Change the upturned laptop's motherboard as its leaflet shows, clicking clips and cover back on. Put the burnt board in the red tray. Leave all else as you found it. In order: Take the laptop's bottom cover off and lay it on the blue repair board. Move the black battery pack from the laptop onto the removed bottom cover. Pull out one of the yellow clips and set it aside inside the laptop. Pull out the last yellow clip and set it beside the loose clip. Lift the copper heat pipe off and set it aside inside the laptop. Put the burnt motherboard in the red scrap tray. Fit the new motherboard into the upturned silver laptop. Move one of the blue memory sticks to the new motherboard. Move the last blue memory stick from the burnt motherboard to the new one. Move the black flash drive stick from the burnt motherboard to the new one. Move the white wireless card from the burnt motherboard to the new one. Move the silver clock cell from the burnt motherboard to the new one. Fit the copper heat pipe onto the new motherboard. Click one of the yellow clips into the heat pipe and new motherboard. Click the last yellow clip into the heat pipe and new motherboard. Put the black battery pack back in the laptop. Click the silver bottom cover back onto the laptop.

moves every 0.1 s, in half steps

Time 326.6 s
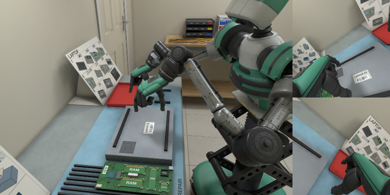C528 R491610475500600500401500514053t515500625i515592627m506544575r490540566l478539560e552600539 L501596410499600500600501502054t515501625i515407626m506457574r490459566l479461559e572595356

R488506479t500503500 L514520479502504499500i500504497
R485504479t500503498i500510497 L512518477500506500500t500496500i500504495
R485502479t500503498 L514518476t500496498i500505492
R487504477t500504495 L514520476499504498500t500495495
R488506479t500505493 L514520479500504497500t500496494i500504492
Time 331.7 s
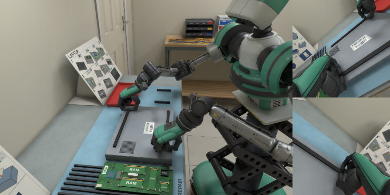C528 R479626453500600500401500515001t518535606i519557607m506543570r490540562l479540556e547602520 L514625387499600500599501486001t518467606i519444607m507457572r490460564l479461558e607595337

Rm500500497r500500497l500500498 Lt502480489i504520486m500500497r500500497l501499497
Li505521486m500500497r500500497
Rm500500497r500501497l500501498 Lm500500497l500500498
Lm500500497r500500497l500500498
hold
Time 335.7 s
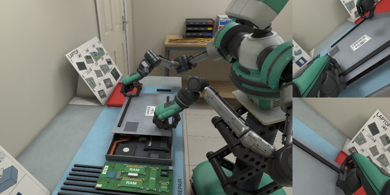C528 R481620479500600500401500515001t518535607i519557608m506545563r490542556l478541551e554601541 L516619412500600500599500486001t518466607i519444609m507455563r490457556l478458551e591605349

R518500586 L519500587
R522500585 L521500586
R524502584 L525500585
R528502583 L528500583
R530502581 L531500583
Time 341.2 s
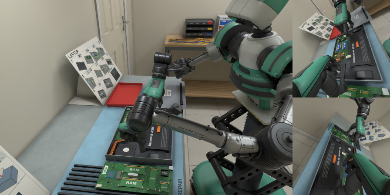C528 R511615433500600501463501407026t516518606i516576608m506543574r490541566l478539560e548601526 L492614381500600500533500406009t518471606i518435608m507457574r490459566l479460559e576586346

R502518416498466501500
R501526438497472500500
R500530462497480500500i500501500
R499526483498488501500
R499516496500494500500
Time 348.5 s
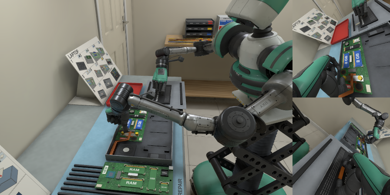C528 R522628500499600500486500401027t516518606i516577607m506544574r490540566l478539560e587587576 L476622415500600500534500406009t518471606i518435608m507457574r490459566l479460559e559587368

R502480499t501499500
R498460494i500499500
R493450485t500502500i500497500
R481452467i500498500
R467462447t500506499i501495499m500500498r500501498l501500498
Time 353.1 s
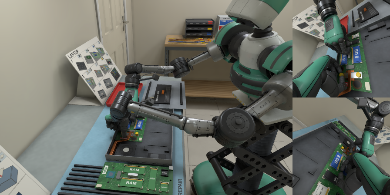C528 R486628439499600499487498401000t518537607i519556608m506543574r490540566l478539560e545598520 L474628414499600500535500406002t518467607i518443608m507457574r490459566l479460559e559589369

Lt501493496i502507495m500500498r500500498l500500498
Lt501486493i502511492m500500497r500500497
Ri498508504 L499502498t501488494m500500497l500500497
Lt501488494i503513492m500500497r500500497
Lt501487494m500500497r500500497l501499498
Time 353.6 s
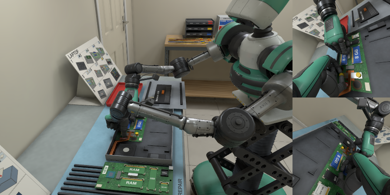C528 R486628439499600498487498401000t518537607i518557608m506543574r490540566l478539560e545598520 L474628414499600499535500406000t518465605i518443608m507457571r490459563l479460557e559589369

Li503514492m500500497l501499498
Lm500500497r500500497l501499498
hold
L499492498t501486492i503515490m500500497r500499497l500500498
L499474498m500500497l500500498
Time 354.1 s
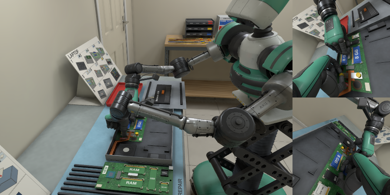C528 R486628439499600498487498401000t518537607i518557608m506543574r490540566l478539560e545598520 L475628414499600499535500406000t518465606i518443608m507457567r490459559l479459554e559589369

L499466498m500500497r500499498
Ri498508504 L499476498i503516489m500499498r499499498l500499498
hold
L497502500
hold
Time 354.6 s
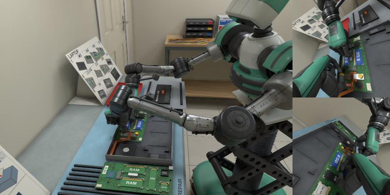C528 R486628439499600498487498401000t518537607i518557608m506543574r490540566l478539560e545598520 L475623413499600499535500406001t518465606i518443609m507456564r490458556l478458551e559587368

hold
hold
L496504498
hold
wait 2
L509500495
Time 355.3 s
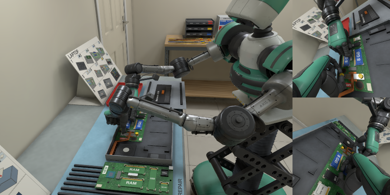C528 R486628439499600498487498401000t518537607i518557608m506543574r490540566l478539560e545598520 L474623414499600500535500406001t518465606i518443609m507456563r490458556l478458551e558587369

Ri498507504 L525498490
L548498480
L567500472502500499500e551516436
L583504466e565514427
L591504463e572512427
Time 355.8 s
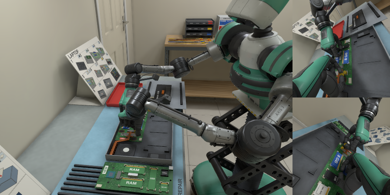C528 R486628439499600498487498401000t518537607i518557608m506543574r490540566l478539560e545598520 L490622408499600500535500406001t518465606i518443609m507456563r490458556l478458551e569591356

L592510464e577510433
L588516465e575504440
L568526473
L545534482
L520532489
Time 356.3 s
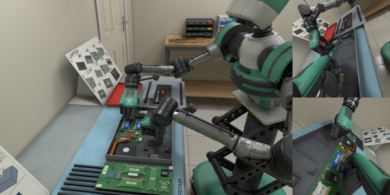C528 R486628439499600498487498401000t518537607i518557608m506543574r490540566l478539560e545598520 L508628402499600499535500406001t518465606i518443609m507456563r490458556l478458551e586592343

Ri498506505 L503524495t501490495i503512492m500499499r500499500
L499514498t500496498i501504497m500500499
Lt500501500i500499500m500501500r500501500
Lt500501500m500501501r500501500
Ri499506503 Lt500502500i500498500
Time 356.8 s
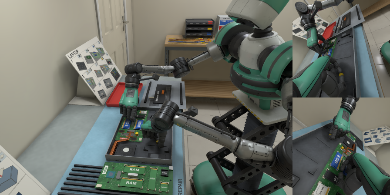C528 R486628439499600498487498401000t518537607i518557609m506543574r490540566l478539560e545598520 L508630401499600500535500406001t518466606i518442609m507456563r490458556l478458551e588593342

L497504500t500503500i500497500
Lt500507502i499492500m500500502r500500501l500501501
Lt499513501i498486499m500500506r500501504
Lt499515502i498486499l501502505
Lt499513502i499494499m499500506r500501507l500501504
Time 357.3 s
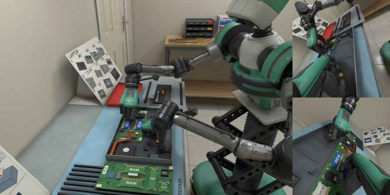C528 R486628439499600498487498401000t518537607i518557608m506543574r490540566l478539560e545598520 L508630402499600499535500406018t517477606i517429608m507456568r490459559l478460553e587593343

Lt499508501i500501500m499500505l501502504
Lr500500504l500501504
Lt499502499m500500503r500500502l501500504
Lt500498499r500500502
Ri498506503 Lt500496500
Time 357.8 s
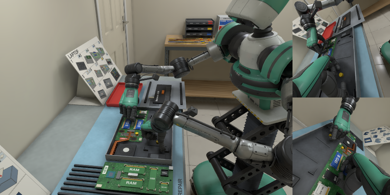C528 R486628439499600498487498401000t518537607i518557608m506543574r490540566l478539560e545598520 L508630402499600499535500406024t516483606i517430608m506457574r490460565l479461559e587593343

L499500498t501495500
L499490498t500498500i500501500
L496478501t500494498i501507497m500500498r500500498l500500498
L491462505t501488497i502514495m500500497r500500497
L480456511t501486496i502514494m500500497r500500497l501500497
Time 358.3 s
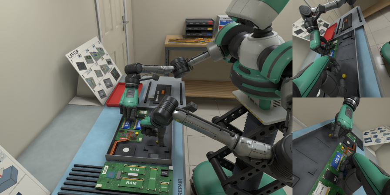C528 R486628439499600499487498401000t518537607i518557608m506543574r490540566l478539560e545598520 L507624402499600500535500406010t516473605i518439604m506457572r490460564l479461558e586592343

L456460522t500501501i499497502m500500502r500500502l500500501
L432474534t501502502i499494504
L423488542t501503503
L428500538t501498501
L446508528t500498499i500503499m500500499r500500499
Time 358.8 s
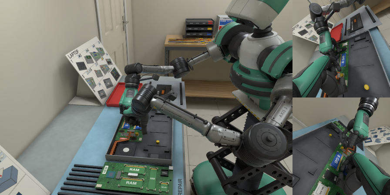C528 R486628439499600499487498401000t518537607i518557608m506543574r490540566l478539560e545598520 L491620410500600500535500406010t518471607i518436607m506457574r490460566l479461559e571591354

L465510518t500499500i500500501m500499500r500499500
Ri498507504 L482508507m500499500r500499500
Li500498501m500500501r500500501
hold
hold
hold
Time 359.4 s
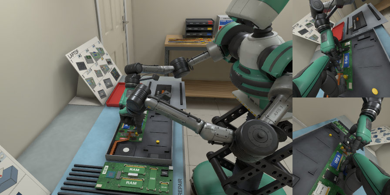C528 R486628439499600499487498401000t518537607i518557608m506543574r490540566l478539560e545598520 L488621412500600500535500406009t518471607i518435608m506456575r490460567l479461559e568591357

L496512498
L496524498
L496530498
L497528497
L497524497
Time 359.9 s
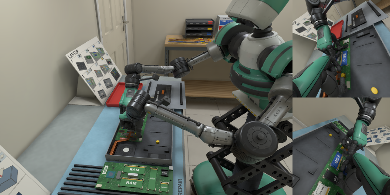C528 R486628439499600498487498401000t518537607i518557608m506543574r490540566l478539560e545598520 L488626412500600500535500406009t518471607i518435608m506456575r490460567l479461559e569593358

L499518498
L497512500
hold
hold
Ri499506504 Lt500497500i500503500
Lt500495500i500505500
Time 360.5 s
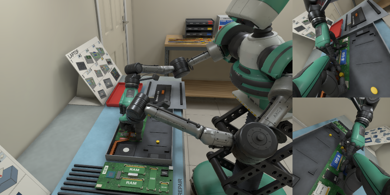C528 R486628439499600499487498401000t518537607i518557608m506543574r490540566l478539560e545598520 L488628412500600500535500406009t518470607i518436608m506456575r490460567l479461559e569594358

Li500505500
Li501505500
Ri498506504 Lt500503500i501505500
Li501505500
Lt500502500i500501500
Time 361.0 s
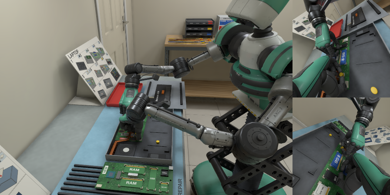C528 R486628439499600498487498401000t518537607i518557608m506543574r490540566l478539560e545598520 L488628412500600500535500406004t518469607i519443608m506457575r490460567l479461559e569593358

L499502498t501494497i501505497m500500498r500500498l500500499
Lt501488494i502510493m500500497r500500497l500500497
Lt502484492i503513491m500500497r500500497l501500497
Lt501487493i502513491m500500497r500500497
Lt501486493i502515491m500500497r500500497l501499498
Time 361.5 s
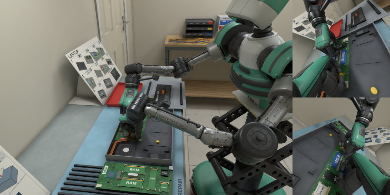C528 R486628439499600498487498401000t518537607i518557608m506543574r490540566l478539560e545598520 L488628412500600500535500406001t518466605i518443608m506457572r490460564l479461557e569594358

Lt501490496i502511494m500500497r500500497l500500498
Lt500495498i501508496m500500497r500500497l500500498
Lm500500497r500500497l500500498
L499500498m500500497l500499498
L497482497m500500497r500499497l500499498
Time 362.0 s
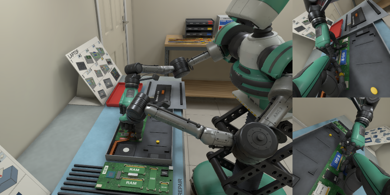C528 R486628439499600498487498401000t518537607i518557608m506543574r490540566l478539560e545598520 L488628412500600500535500406001t518466606i518443608m506456566r490460559l479460553e569593358

L497466497
L499468498t501494497i502509494m500499498l500499498
Lt501494497i502507495m500499498r499499499
hold
Lm500499499r499499499
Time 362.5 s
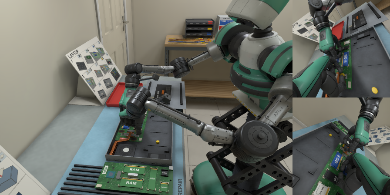C528 R486628439499600499487498401000t518537607i518557608m506543574r490540566l478539560e545598520 L488623411500600500535500406001t518466606i519444608m506455563r490459557l478459551e568592357

R500514500 L499502498r500498499
R500502500 L508500491
R500490500t500499500 L521498481e518494475
R500476500i499506503 L539500466
R500462500t500498500i499505501 L554506456502500499500
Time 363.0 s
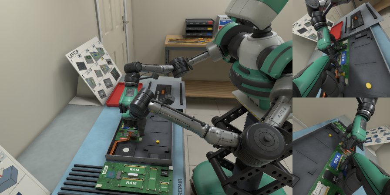C528 R486626439500600500487500401002t518536607i517562612m506543574r490540566l478539560e545597520 L492623408500600500535500406001t518466606i520444608m506455563r490457556l478458551e572591353

R503452510t500498499i500500497 L551522461
R504452520t500498500i501498497e492478519 L536536474500500497500t500493497i501509495
R504458533t500496500i501499497 L516536487t500492496i501509494
R503468542 L505528496t500491496i501511494
R505478550t500495500i499503499
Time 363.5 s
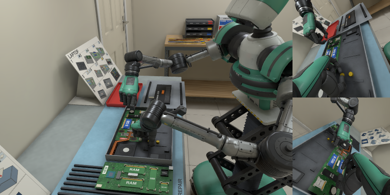C528 R486615445500600500486500401006t517532606i518563608m506543574r490540566l478539560e543593525 L500629402500600500535500406001t518466606i519444608m506455563r490457556l478458551e581593347

R506486555t500497500i499502500 Lt500493497i501509495
R503494562t500494500i499505500 L500510500t501491496i502511493
R504498566t500497500i500502500 Lt501489495i502512492
R504500566t499494500i499506499 Lt501488495i503514492
R504500559500498500500t500498500i500502500 Lt501486494i502515491
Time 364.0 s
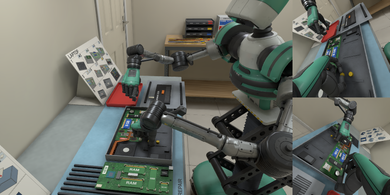C528 R487613459499600500486500401013t517527606i517567608m506543574r490540566l478539560e547594536 L500629402500600500535500406001t518466606i521444608m506455563r490457556l478458551e581593347

R503502552t499495500i499506500 Lt501485493i500516490
R504504546t500498500i500502500 Li502516489
R501508540t499496500i499504500
R501510533i500502500 Lt502489495i502513492
R499506518 Lt501496499i501505498
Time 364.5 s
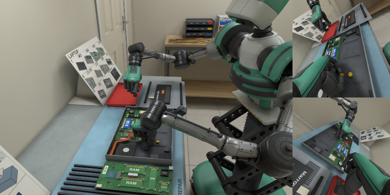C528 R488614472499600500487500401022t516521606i516573608m506543574r490540566l478539560e551595543 L500629402500600500535500406001t517465606i519444608m506455563r490457556l478458551e581593347

Lt500501500i500499500
Lt499502500
Lt499503500i499498500
Lt500503501i500497500
Lt500507501i499492500m500501502r500501501l500501501
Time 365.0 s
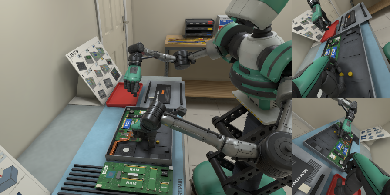C528 R488615473500600500487500401023t516520606i517574608m506543574r490540566l478539560e552595544 L500630402501600500535500406004t517467605i519442608m506455563r490457556l478458551e581594347

Lt499513503i498485500m500501505r500501502
Lt500515503i498486499m500500506r500502506l500501504
Lt500513502i498489499m500500506r500501504l501501504
Li499498500m500500506r500503504l501501506
Li500503501m500501505r500501505
